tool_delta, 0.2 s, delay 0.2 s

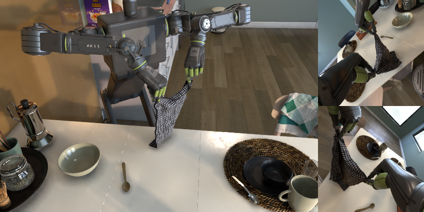R -31 545 819, -6 100 2, 95 6 -32, 0, tips 14 39 125, 16 53 126, 6 45 62, -10 43 56, -22 42 51. L 110 547 963, 2 100 5, 31 -5 95, 0, tips 15 -42 125, 16 -55 126, 6 -45 63, -10 -43 56, -22 -41 51. Camera 814, -2 58 82, 100 4 0

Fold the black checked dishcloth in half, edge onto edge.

R559445462507503529501t506540478i509460476m500499501r500500500l501499500 L474503459497500489500t505461478i509541475m500500500r500500500l501500501
